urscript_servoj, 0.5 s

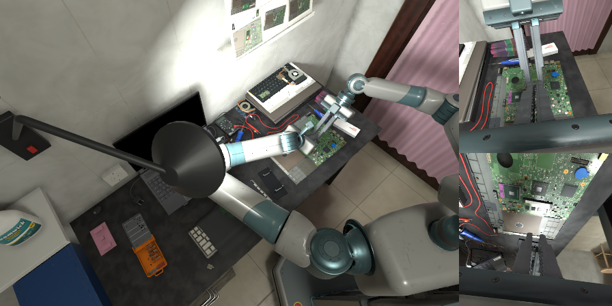R joints 76 27 -81 89 112 -72 -63, 572 19 121, -31 56 -77, -88 -48 0, 13. L joints 86 47 -104 128 48 -34 39, 559 40 137, 37 -67 -64, -87 -48 0, 4. Torso joints 642. Base. Camera 24 460 1131, 47 -4 -88, -19 -98 -5
servoj([1.3233, 0.4703, -1.4106, 1.5529, 1.9602, -1.2582, -1.1017]) # right
rq_move(228) # right
servoj([1.5063, 0.8267, -1.8129, 2.2319, 0.8408, -0.5939, 0.6796]) # left
rq_move(247) # left
set_torso([0.642])
set_base([0.000, 0.000, 0.0000])

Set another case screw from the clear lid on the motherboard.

servoj([1.3244, 0.4707, -1.4098, 1.5638, 1.9579, -1.2552, -1.0909]) # right
rq_move(243) # left
set_base([0.000, 0.000, -0.0003])
